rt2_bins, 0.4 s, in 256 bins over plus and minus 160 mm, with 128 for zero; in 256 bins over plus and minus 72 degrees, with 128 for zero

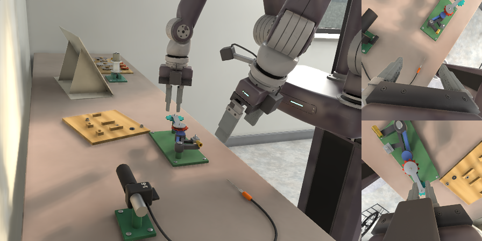R 374 -195 107, 1 0 -100, 93 -36 1, 20. L 350 133 171, 8 -43 -90, -90 -43 13, 94. Base. Camera 718 709 419, -36 -87 -34, -93 35 7

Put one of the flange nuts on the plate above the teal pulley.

0 143 108 133 128 128 69 201 128 128 128 128 128 128 0 128 128 128
